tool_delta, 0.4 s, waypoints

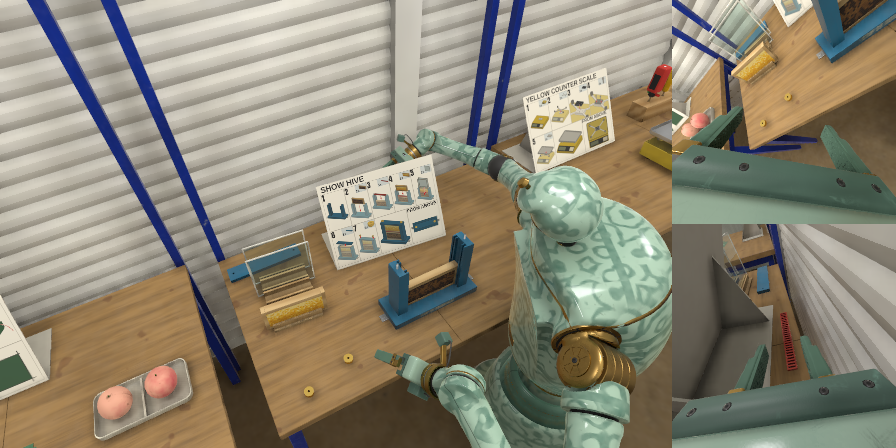R 91 1000 1261, -81 48 -34, -39 -1 92, 46. L 61 928 466, -49 64 59, 73 67 -11, 110. Base. Camera 1139, -7 70 71, 100 9 0

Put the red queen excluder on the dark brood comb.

R454502522500485500500 L500500500 B500500500
